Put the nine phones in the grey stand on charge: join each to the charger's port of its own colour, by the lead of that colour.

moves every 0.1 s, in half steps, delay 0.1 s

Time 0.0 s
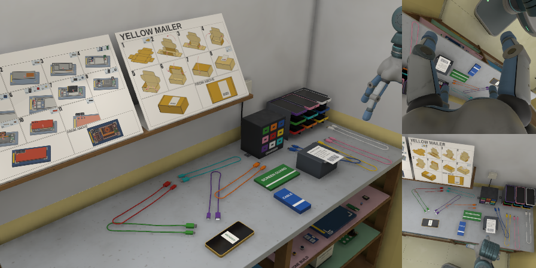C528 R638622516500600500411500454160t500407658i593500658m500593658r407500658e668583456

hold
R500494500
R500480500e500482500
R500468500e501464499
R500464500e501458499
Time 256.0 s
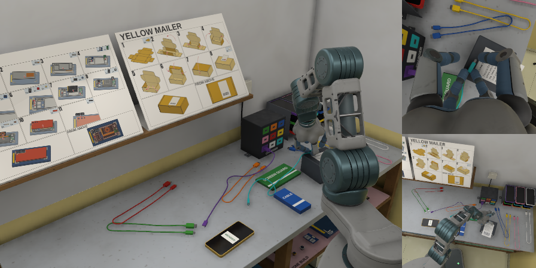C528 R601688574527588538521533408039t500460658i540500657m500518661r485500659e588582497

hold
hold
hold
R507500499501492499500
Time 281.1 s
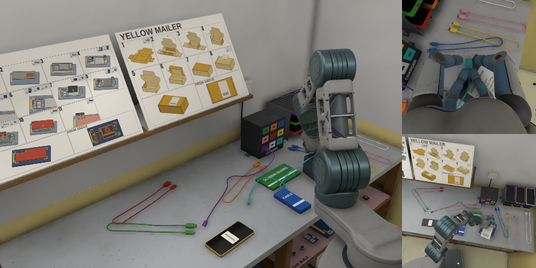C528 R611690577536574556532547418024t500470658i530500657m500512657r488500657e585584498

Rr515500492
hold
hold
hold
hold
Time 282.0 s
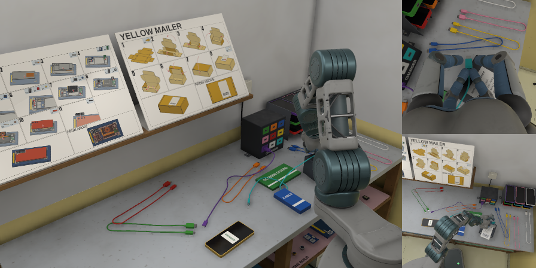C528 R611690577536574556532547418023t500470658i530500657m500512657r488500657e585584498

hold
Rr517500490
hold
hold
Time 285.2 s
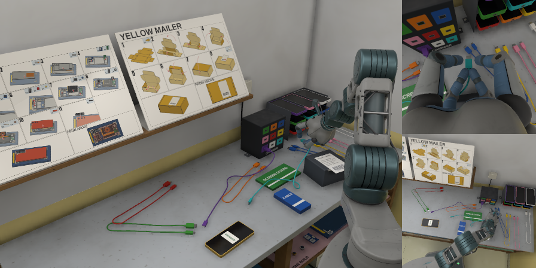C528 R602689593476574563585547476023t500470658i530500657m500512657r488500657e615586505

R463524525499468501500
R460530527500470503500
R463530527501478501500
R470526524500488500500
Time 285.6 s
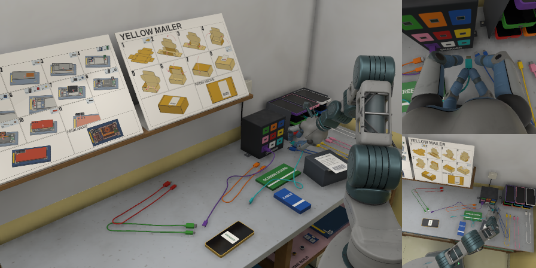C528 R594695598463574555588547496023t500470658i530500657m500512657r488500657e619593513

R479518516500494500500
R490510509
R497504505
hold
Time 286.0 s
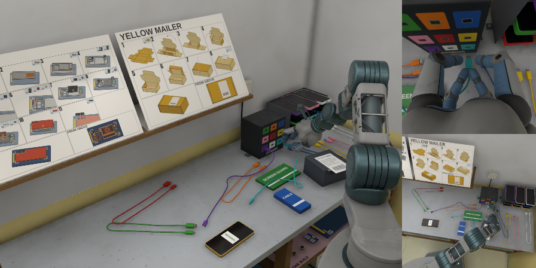C528 R590698601460575554588547500023t500470658i530500657m500512657r488500657e618598518

hold
hold
hold
hold
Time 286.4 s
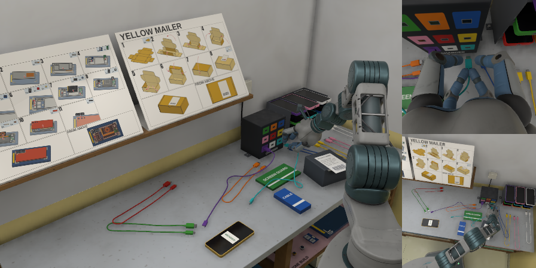C528 R590698601461574554588547499023t500470658i530500657m500511656r489500656e618598518

hold
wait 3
R499500501508500503500
R496500504515498508500
R495502507518496511500
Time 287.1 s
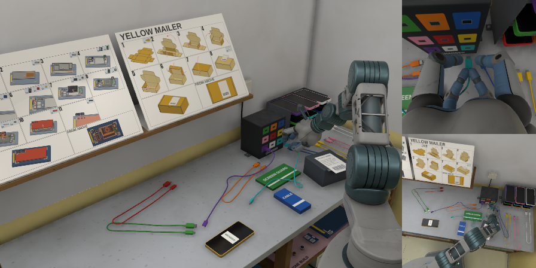C528 R590698602460573555588548501022t500470658i530500657m500511656r489500656e618599518

R495502510519496513500
R492504509515498511500
R492504509511500509500
hold
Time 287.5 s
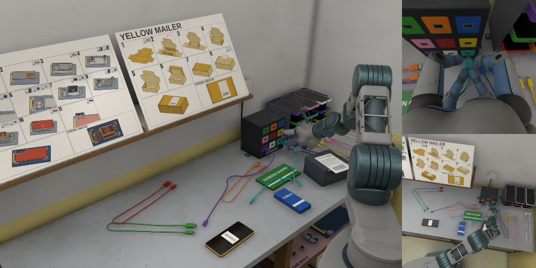C528 R589699604453562563584554509022t500470658i530500657m500511656r489500656e622603521

hold
hold
hold
hold
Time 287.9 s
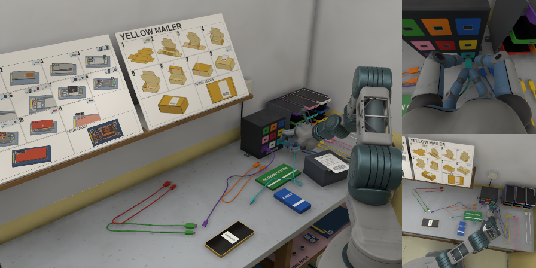C528 R588699604452560564582556510022t500470658i530500657m500511656r489500656e623604521

R497502503503500500500
R494502505
R493502507501500501500
R495500507501500501500
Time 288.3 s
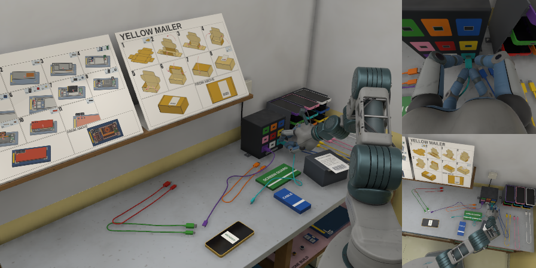C528 R587699605452559565582556510022t500470658i530500657m500511656r489500656e623605522

hold
R499500501
hold
hold
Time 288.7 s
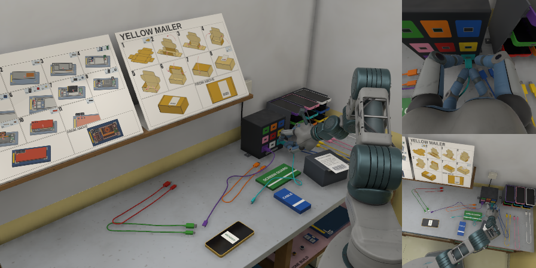C528 R587699606452558565582556511022t500470658i530500657m500511656r489500656e622605522

hold
R497502503501500501500
R496502504503500503500
hold
hold
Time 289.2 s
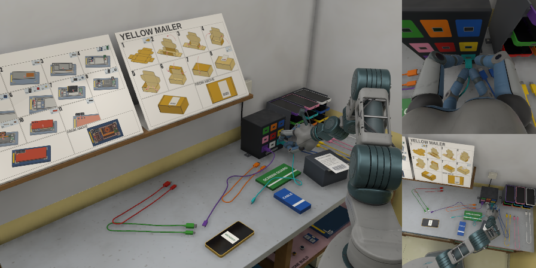C528 R587700606451557566582557511022t500470658i530500657m500511656r489500656e623606523

hold
hold
hold
hold
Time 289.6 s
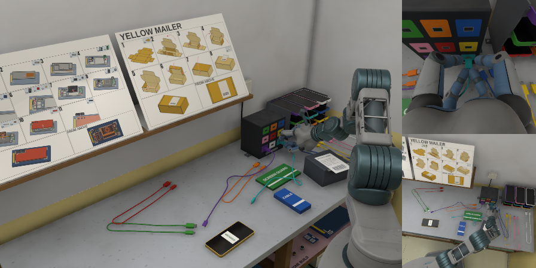C528 R587700606451557566581557511022t500470658i530500657m500511656r489500656e623606523

R495500507504500502500
R494502508505500503500
R494502508505500503500
R492500509504500504500
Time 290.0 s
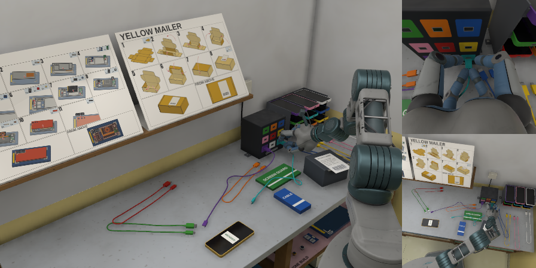C528 R587700606450556567581558512022t500470658i530500657m500511656r489500656e623607523

R491500511
Rm500483489
R492498509503500500500
hold
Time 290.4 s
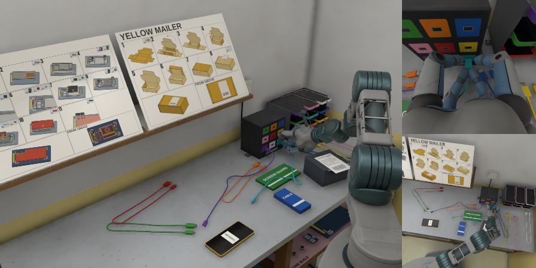C528 R586700606449554567580559512022t500470658i530500657m500511656r489500656e624608524

R494498508
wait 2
R492498509
R489500512504500502500
R488500513
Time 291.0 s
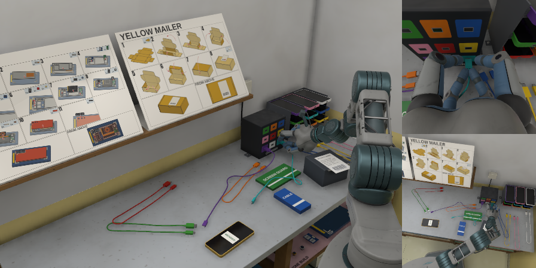C528 R586700607449554567580559513022t500470658i530500657m500511656r489500656e624608524

R486498515
hold
hold
hold
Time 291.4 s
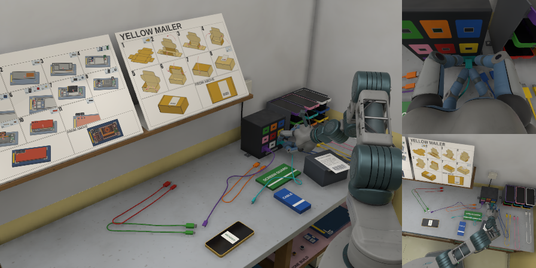C528 R586700607449554567580559513022t500470658i530500657m500511656r489500656e624609524

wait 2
R491498511t500505500i495500500m500518502r483500502
R494498508m500521502r480500502
R497500503i496500500m500522502r478500502
R505502493m500509501
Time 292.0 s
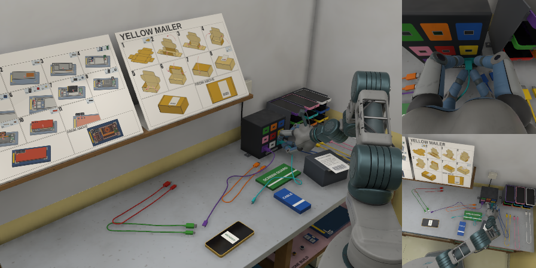C528 R585700608449553568580559514029t500473658i527500657m500521657r480500657e623609524

Rm500499500r499500500
R506500498m500495500r505500500
R503498497497500497500m500495500r507500500
R506494495495500497500
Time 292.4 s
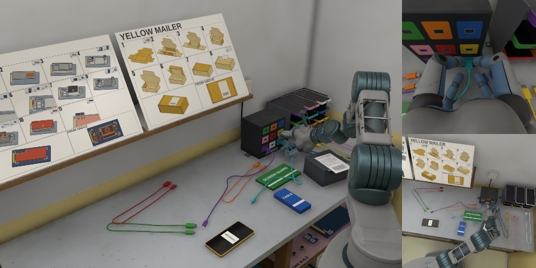C528 R586700607449553568579559514035t500474658i526500657m500528658r470500658e624609524

R505486490492500494500
R508480488488500489500
R511472482480500483500
R518470478474500480500
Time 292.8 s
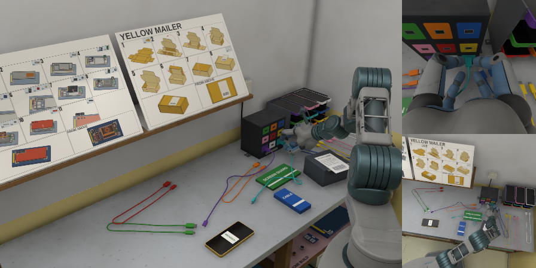C528 R587698605452559565582556511032t500474658i526500657m500526658r474500658e622604521

R512480484481500485500
R506492495
hold
hold
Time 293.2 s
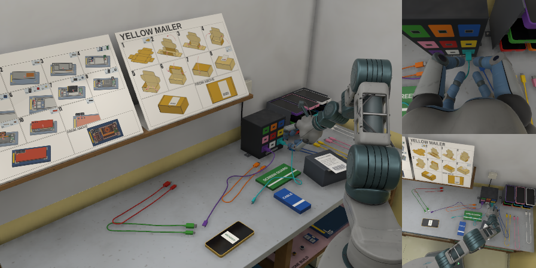C528 R590694602458571557587548504032t500474658i526500657m500525658r475500658e619597516

R503472492
R501446483
R478446463499494499500
R448464444496490498500
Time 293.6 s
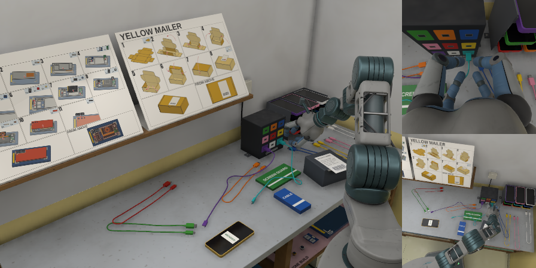C528 R591688600458571557587548504032t500474658i526500657m500525658r475500658e618593513

R429480435495486497500
R424488429495486497500
R422494430495486497500
R421494431495486497500
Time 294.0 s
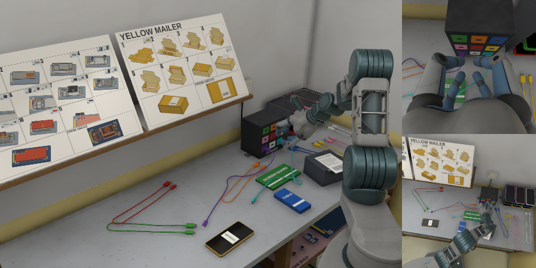C528 R577683587455573551588547510032t500474658i526500657m500525658r475500658e611585504

R421492431496484496500
R421492429496484496500
R421492429495486497500e468484461
R422492430495486497500
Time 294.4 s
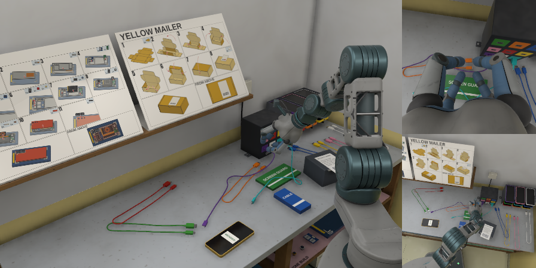C528 R560681572452576544588545519032t500474658i526500657m500525658r475500658e602581495

R425492430495486497500
R422492430496486496500
R419494430496486496500
R425494433496486496500
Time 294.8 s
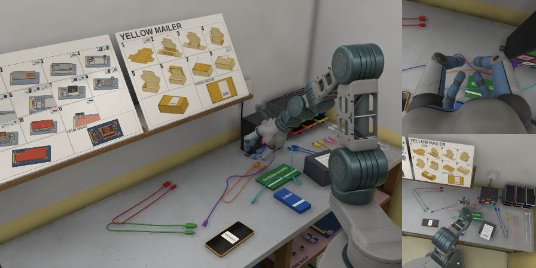C528 R544680556450579536586543526032t500474658i526500657m500525658r475500658e595578486

R441494445496488496500
R458494462497492497500
R474496477497494500500
R485500486
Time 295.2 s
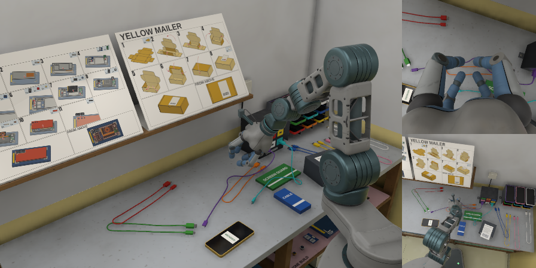C528 R531679545450581530585541532032t500474658i526500657m500525658r475500658e589577480

R493500495
hold
hold
hold
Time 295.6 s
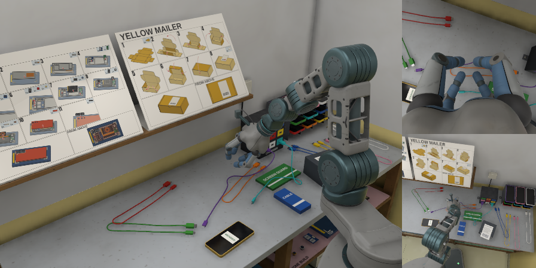C528 R528678543449581529585542533032t500474658i526500657m500525658r475500658e588577480

R500500500 B499500502
B498500508
B495500517
B492500526
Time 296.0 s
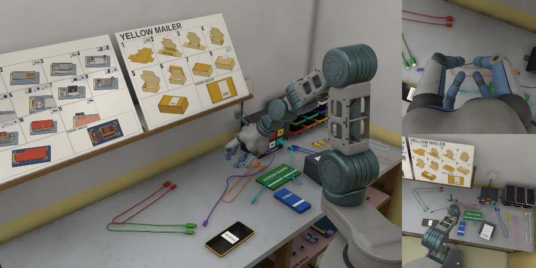C528 R527678541449581528584542534032t500474658i526500657m500525658r475500658e588577479

R500500497 B489500533
B487500540
R499500499 B485499548
B483499555
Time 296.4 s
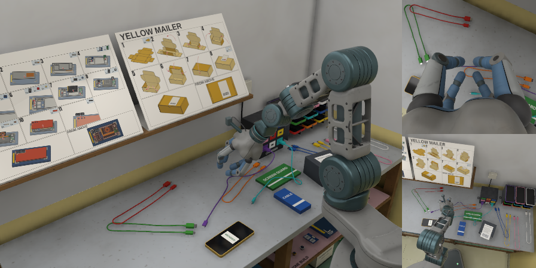C528 R519679528446581522580542543032t500474658i526500657m500525658r475500658e587577474

R499498499 B481499560
B479499564
B477499569
B476498573
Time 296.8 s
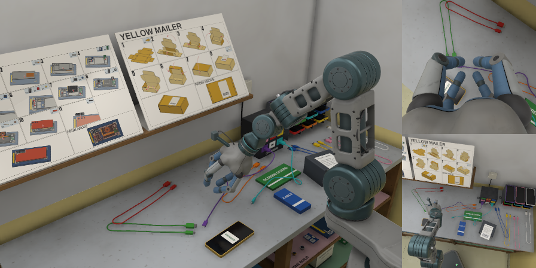C528 R507678503443581511570542558032t500474658i526500657m500525658r475500658e584577463

B476498577
R499500499 B475498578
B474498578
B474498579
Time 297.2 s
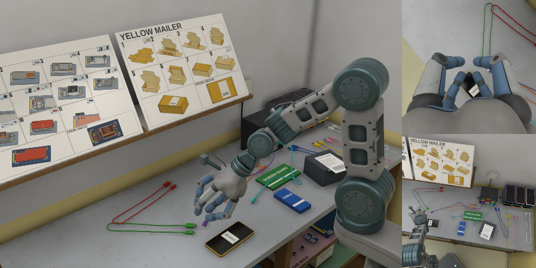C528 R500678469442581497554542573032t500474658i526500657m500525658r475500658e585577449

B475498579
B475498577
B476498574
B477498571
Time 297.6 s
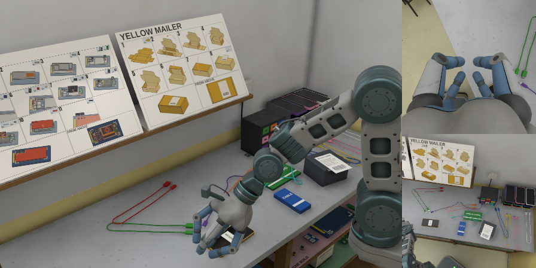C528 R502678433444581483535542584032t500474658i526500657m500525658r475500658e589577435

B478498567
B480498562
R501500501 B482498556
B483499550
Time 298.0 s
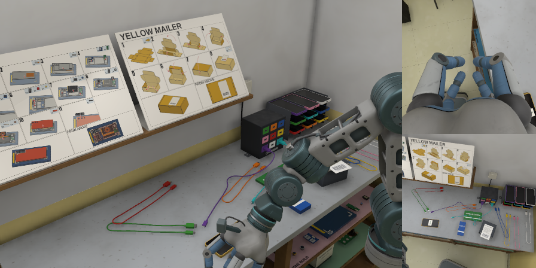C528 R510678405449581472516542589032t500474658i526500657m500525658r475500658e595577424

B485499543
R500500503 B488499537
B491499530
B494499522
